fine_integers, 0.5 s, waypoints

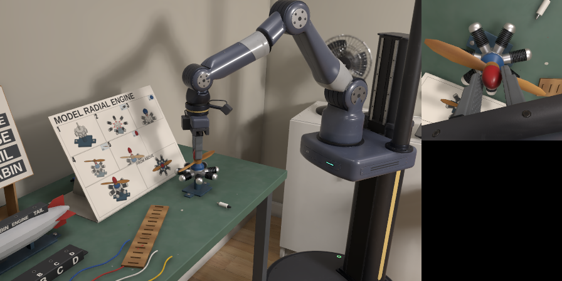R 624 11 123, 0 0 -100, 26 97 0, 28. Base. Camera 1161 1124 625, -43 -83 -35, -89 46 2
62444,1094,12257,-4115,-31123,-11,2811,0,0,0

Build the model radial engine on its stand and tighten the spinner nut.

62463,1068,12307,-8396,-30253,2,1713,0,-5,-1
